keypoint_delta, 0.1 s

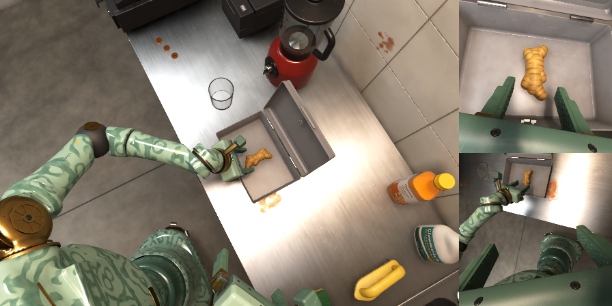R 34 594 -72, 2 90 43, 78 26 -57, 110. L 48 986 218, 58 79 18, 33 -2 -94, 57. Camera 1042, 0 97 24, 100 0 0

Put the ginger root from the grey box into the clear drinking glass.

R500500500500500500500500500 L504523503499500501499500501
